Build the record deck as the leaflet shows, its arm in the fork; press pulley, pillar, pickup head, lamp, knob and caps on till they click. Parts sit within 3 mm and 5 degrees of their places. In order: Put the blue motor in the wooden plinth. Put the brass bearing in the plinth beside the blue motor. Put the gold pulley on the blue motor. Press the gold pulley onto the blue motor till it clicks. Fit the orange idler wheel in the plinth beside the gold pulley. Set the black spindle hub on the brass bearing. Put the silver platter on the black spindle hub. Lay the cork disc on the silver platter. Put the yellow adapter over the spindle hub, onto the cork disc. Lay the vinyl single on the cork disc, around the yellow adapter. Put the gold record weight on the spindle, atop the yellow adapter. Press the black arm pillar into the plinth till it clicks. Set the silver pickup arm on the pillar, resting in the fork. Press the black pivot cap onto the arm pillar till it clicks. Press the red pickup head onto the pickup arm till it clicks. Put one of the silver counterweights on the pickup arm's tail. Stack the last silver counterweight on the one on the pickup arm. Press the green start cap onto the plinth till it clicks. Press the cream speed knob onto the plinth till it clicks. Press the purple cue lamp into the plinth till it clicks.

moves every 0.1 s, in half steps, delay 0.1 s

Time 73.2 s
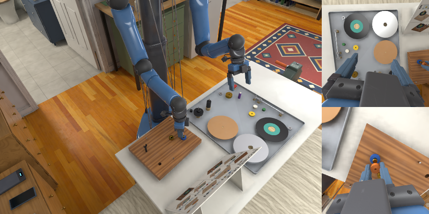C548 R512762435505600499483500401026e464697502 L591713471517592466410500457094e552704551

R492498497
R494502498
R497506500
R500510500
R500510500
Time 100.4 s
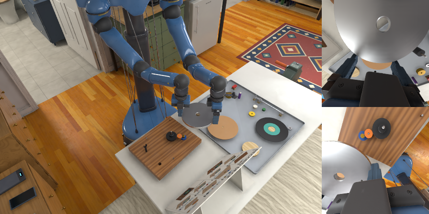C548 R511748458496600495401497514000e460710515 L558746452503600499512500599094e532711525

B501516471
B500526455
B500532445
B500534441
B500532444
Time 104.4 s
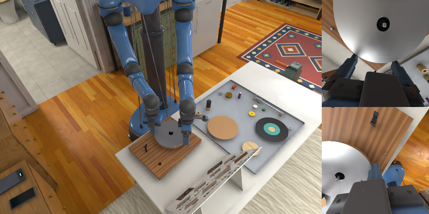C548 R474762440495600496402496521000e447713516 L520762431502600500520500598094e521714510

R520504499 L478512504
hold
hold
R521498498
hold
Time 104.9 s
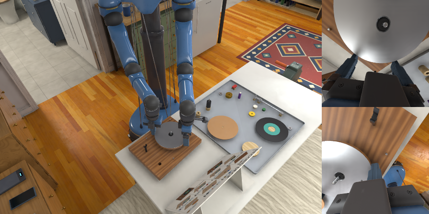C548 R474764440496600496402497521000e446713516 L520764431502600499520500598094e522714511

R518498498
R514498498 L483506503
R507498500 L490506503
R503498500 L496506502
R497500500 L500504503
R490500503 L506504502
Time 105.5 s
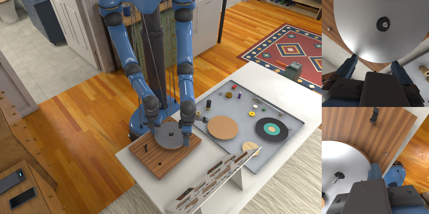C548 R474764440497600495402498521000e446714516 L520764431501600499520500598094e522714511

R488496504500500497500 L510500500
R492478501 L508486499
R499460502 L506474499
R512444504497502500500 L516484499500502500500
R524438504494504501500 L527502500500506500500
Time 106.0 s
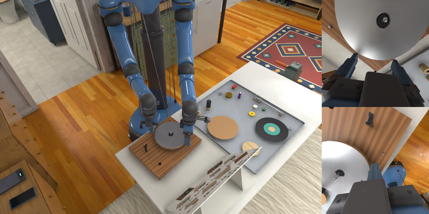C548 R472760440499600495402500521000e444716517 L522762431500600500521500598094e523713510

R531452507493506503500 L530514499500508500500
R531472507493508503500 L523516499
R521488505 L512510501500502500500
R506496502497502500500
hold
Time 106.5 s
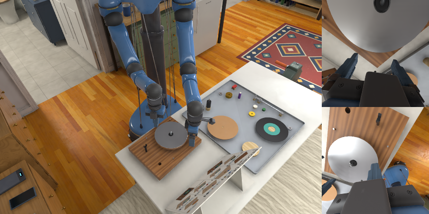C548 R479749442497599490403500525000e449714518 L528765430500600500525500597094e526713510

hold
R500500500 L500500500
hold
B501500504
L500498500 B502501516
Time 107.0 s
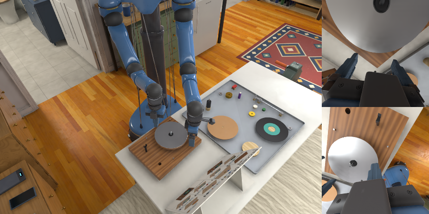C548 R479749442497599489403500526000e449714518 L528765430500600500525500597094e526713510

B504502533
B506503548
B507504559
B508505564
B508505565
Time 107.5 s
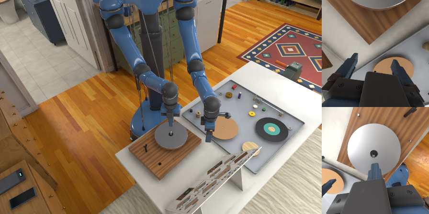C548 R503749442499599489401500512000e463715513 L553765438500600500511500599094e541713516

B508504561
B506503552
B504502538
B502502521
hold
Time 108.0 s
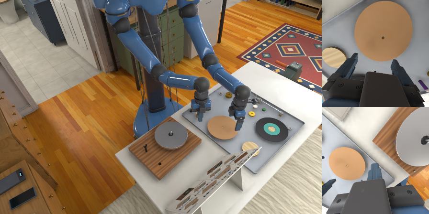C548 R540750449501599489400500491000e485714510 L590765455500600500491500600094e561713529

hold
hold
hold
hold
hold
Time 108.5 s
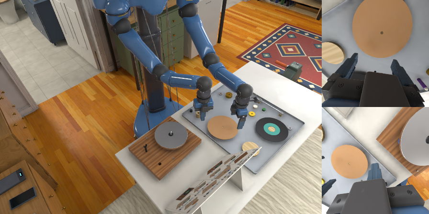C548 R541749450501599489401500490000e487714510 L591765456500600500489500599094e562713530

R505520503497502500500 L506504502500502500500
R511544508496504499500 L510510502500504500500
R519566511496504499500 L517516504500504500500
R524576512493506500500 L520518502500506500500
R519568511493506500500 L518516503500506500500
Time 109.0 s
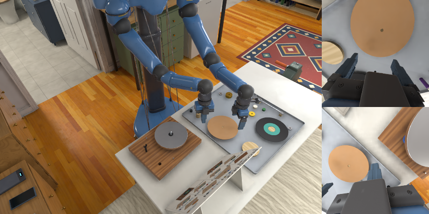C548 R544758451501599486400500492000e487717513 L594767457500600500492500600094e563713530

R513548509 L513512502
R505524506 L506506502500502500500
R500506503498500499500 L502500501
hold
hold
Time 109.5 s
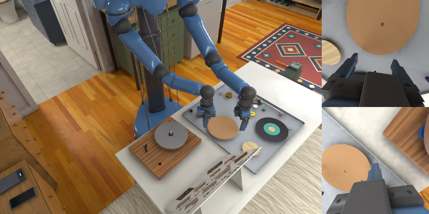C548 R547769453501598483400500495000e487720516 L597770457500600500495500600094e565711530

hold
R500500500
R500504500 L500504500
R501514498 L500514500
R503522500 L503522500
R502528501 L503528500
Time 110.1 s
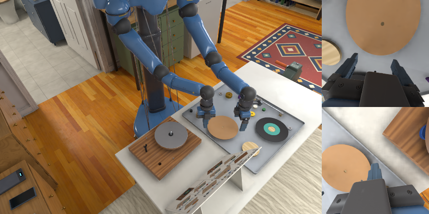C548 R547771453501598482400500495000e487720516 L597771457500600500495500600094e565711530

R500528500 L500528500
R500522500 L499522502
R502512501 L497512500
R506504502 L494506501
R509500501 L491500499
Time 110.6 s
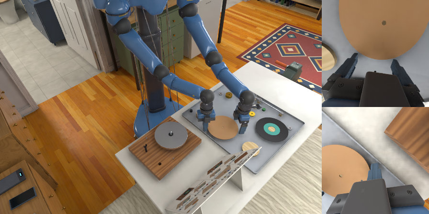C548 R548777453501598483400500495000e487720516 L597778457500600500495500600094e565710530

R509498501 L491498499
R509500501 L490498500
R507498500 L490500500
R509498501 L488500499
R512498501
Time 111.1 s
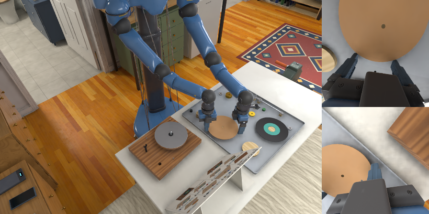C548 R549777453500598483400499495000e489718516 L595777457500600500495500600094e564711530

R513498502 L488502499
R512498504500500497500
R509490501 L484494498
R504476498501498496500 L478480497500500503500
R490458490501494496500 L465464495500496503500
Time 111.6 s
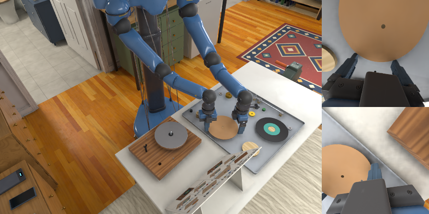C548 R549777452499598483400498496000e490717515 L595777457501600500495500600094e563712530

R471446482501490496500 L444452490499492504500
R455438473501488496500 L427444485499490504500
R446436469501486496500 L418438484499488504500
R440438467501484496500 L412440482499486504500
R437444465500484497500 L408446482500486503500
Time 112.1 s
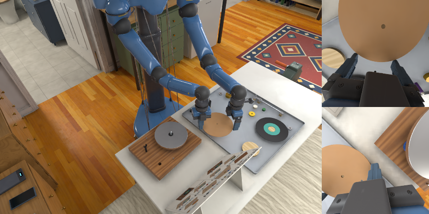C548 R538764446501598483401498487000e483721513 L583764454501600500486500599094e557715530

R434452466500482497500 L403454481500486503500
R429458465502482497500 L398460482499484504500
R424466466502482497500 L392466483499484504500
R424470466501480496500 L391470482499484504500
R424474469501480498500 L389474483498482503500
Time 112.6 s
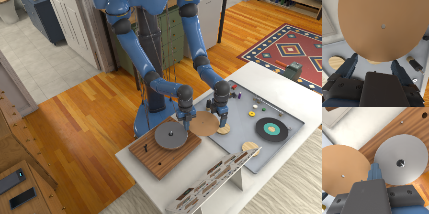C548 R517752435503598483404499473000e472724506 L560752450502600501471500596094e546714526

R425478471501480498500 L388476485498482503500
R424488473502480497500 L387484487497482505500
R422500475502480497500 L386496488497482505500
R426512477502480497500 L390508489498482503500
R435518481502482497500 L399516487498484503500
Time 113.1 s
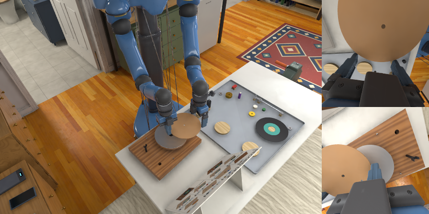C548 R493747426506598484410499457000e460725501 L533748448502600501455500589094e532713524

R450522487501486498500 L418518489497488505500
R470522494501488498500 L440516492497492505500
R489516502 L461510492497494505500
R503506507
R509502509
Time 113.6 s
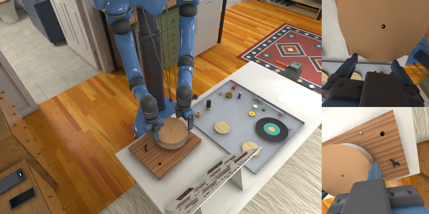C548 R479752421508598484415498447000e452728500 L517753447502600502446499584094e524711524

L487496494
hold
R511502508 L489496492
R514506505 L490498490
R514510505 L492500490
R513510506 L491502491
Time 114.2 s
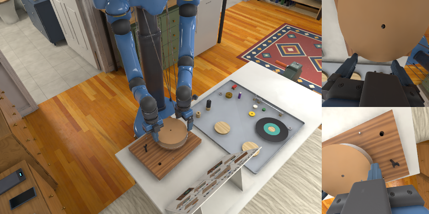C548 R479753420508598483415498447000e452728500 L516754447501600502446499584094e524711524

R511510508 L490504493
R510510510 L489506495
R510510510 L487506494
R510508510 L487504494
R511506508
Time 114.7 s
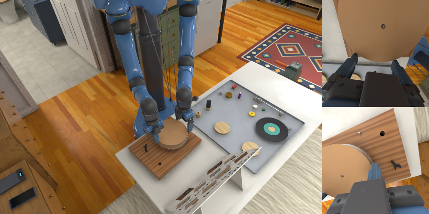C548 R479756420508598484415498447000e452728500 L517756446501600502446499584094e524711524

L490498493
hold
hold
R510506510 L487504494
R510514510 L487510494
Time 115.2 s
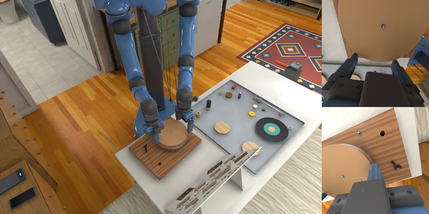C548 R479756420508598483415498447000e452728501 L517757446501600501446499584094e524711524

R511518508 L487512494
R511518508 L489512495
R511514508 L489510495
R511510508 L489508492
R511506508 L489502492
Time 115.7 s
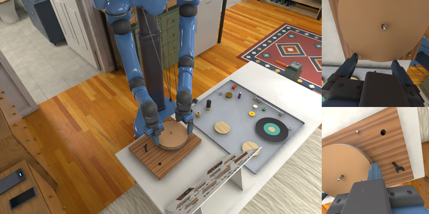C548 R479760420508598484415498447000e452730502 L517761446501600502446499584094e524713524

hold
hold
R508502506 L492498494
R504502505 L497498498
R502502504 L500498500
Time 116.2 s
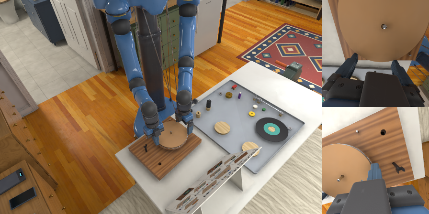C548 R479761420508598484415498447000e452730502 L517761446501600501446499584094e524713525

R499502502 L502498501
R494500498 L507498505
R490498493 L511496508
R492492494 L511484505
R497482500 L512470504500496500500
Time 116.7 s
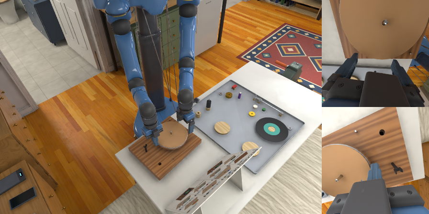C548 R477761419509598485416500446000e451729501 L518760448500600500446500584094e525715526

R498472506 L538474512499482502500
R496466512497502498500 L567486523497470505500
R492470521493506495500 L588498528492462504500
R487476532490508493500 L595506528489458505500
R485478536487508494500 L597510529489456505500
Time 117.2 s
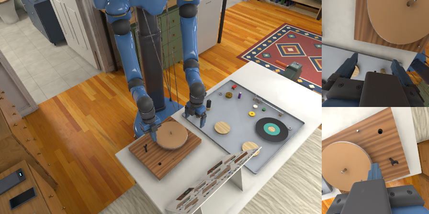C548 R476753423511598481414500449000e450731502 L534756452498600495427502569094e532722530

R483482535489508495500 L596510531492456504500
R483484535487508494500 L596510531495456504500
R483484535486508492500 L597510529497458505500
R484484533487508494500 L597510529498458503500
R486484534487508494500 L597510532500456503500
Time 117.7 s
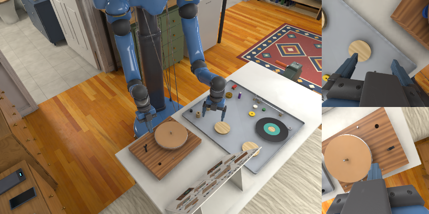C548 R471748432515593467410499456000e446741512 L561759460497599487406501533094e545731539

R485482536487508494500 L597508532499456502500
R483482535487510494500 L599508530494456501500
R483484535487510494500 L599510530493458500500
R483484535489508495500 L597510529494458498500
R483482535490508498500 L597508529494456498500
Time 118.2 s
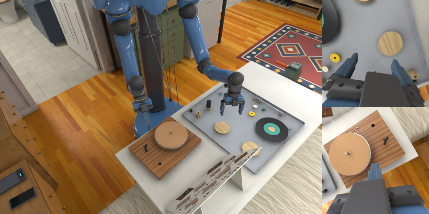C548 R467744442518587455407500464000e443748523 L588762468501599483400500492094e557734545

R483482535490508498500 L599508530494456498500
R485484536491508496500 L600510531494458498500
R483484535491508496500 L599512530495458497500
R485484531491508496500 L588516528495460497500
R486486527491508499500 L574522523495468497500
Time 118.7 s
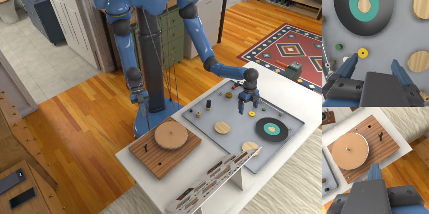C548 R462739451517582445404500471000e440752532 L615765476510598480412500453094e566734551

R489490522493506500500 L544528514497480498500
R492492514494504498500 L517530504
R495496507 L502522501
hold
hold
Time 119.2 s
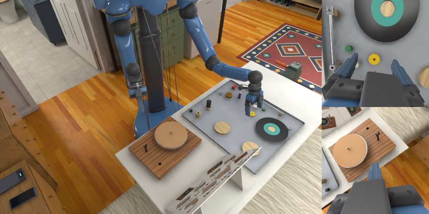C548 R460737456515579440403500475000e439755537 L623771479513597480418500442094e569734553

L500498500
L500500500500500500460
L500500500500500500460
L500498500500500500460
L500498500
L500498500500500500469
hold
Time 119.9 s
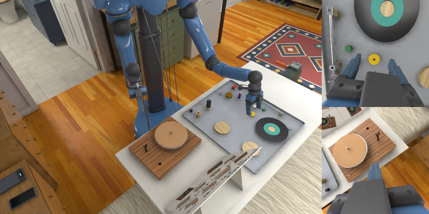C548 R460737455515579440403500475000e439755537 L623771479514597480418500442070e569734553

hold
hold
L499502502
L500510503
L502518501
L502524501
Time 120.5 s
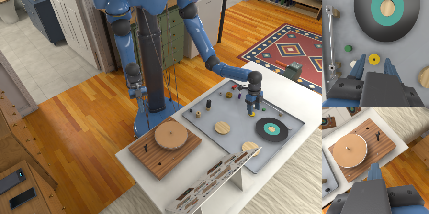C548 R460737455515579440403500475000e439755537 L623772479514597480418500442054e569735553

L500526500
L500522500
L500516500
L500508500
hold
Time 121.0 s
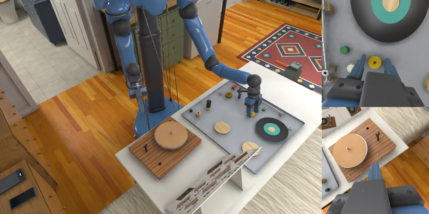C548 R460737455515579440403500475000e439755537 L623778479514597480418500442054e569736554

hold
L499500502500500500460
L499500502500500500460
L500498500500500500460
L500498500500500500460
L500500500500500500464
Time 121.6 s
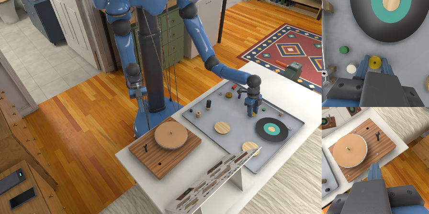C548 R460737455515579440403500475000e439755537 L623779479514597480418500442037e569736554

hold
L500496500
L497482500
L490466498500502500500
L463462486500506500500
L434466476500512500500
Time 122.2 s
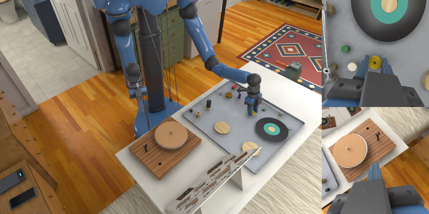C548 R460737455515579440403500475000e439755537 L622775479514597480418500443036e568736554

L414470469501516498500
L407474466500518500500
L403478464500518500500
L403480464500516500500
L403478464502516501500
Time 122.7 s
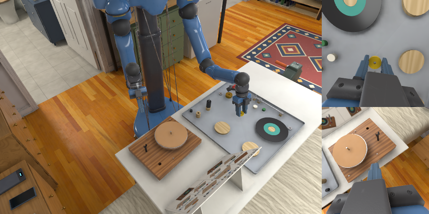C548 R460737455515579440403500475000e439755537 L600767471511597478411501455036e559737551

L403478464502518501500
L403478464499518502500
L403478464499518502500
L402478465500518500500
L404478467500518500500
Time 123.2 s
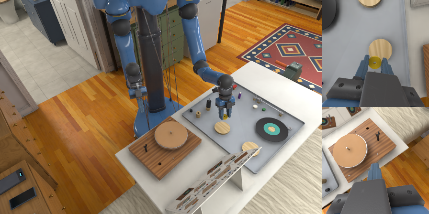C548 R460737455515579440403500475000e439755537 L573762461507597477404500470036e549736545

L405478465500518500500
L403478464500518500500
L402480465499518502500
L402478465499518502500
L402478465500516500500
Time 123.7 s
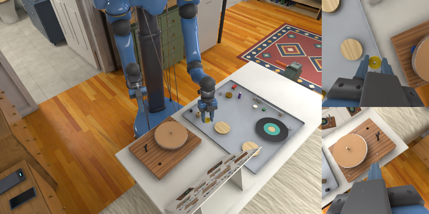C548 R460737455515579440403500475000e439755537 L546756451504597476401501487036e538731538

L405478465500516500500
L403478464499518502500
L402478465499518502500
L402478465500518500500
L407480466500518500500
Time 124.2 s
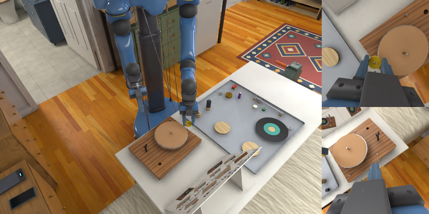C548 R460737455515579440403500475000e439755537 L520750441499597476400500503036e526722530

L411486469499516502500
L424496473499514502500
L453514484
L482526495500504500500
L497522498
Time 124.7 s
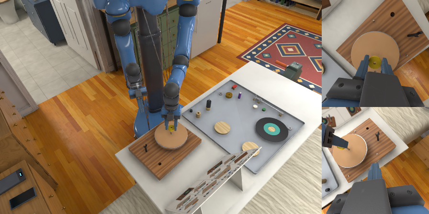C548 R460737455515579440403500475000e439755537 L498749434496597477401500516036e516709524

hold
hold
hold
L500500503
L502500504
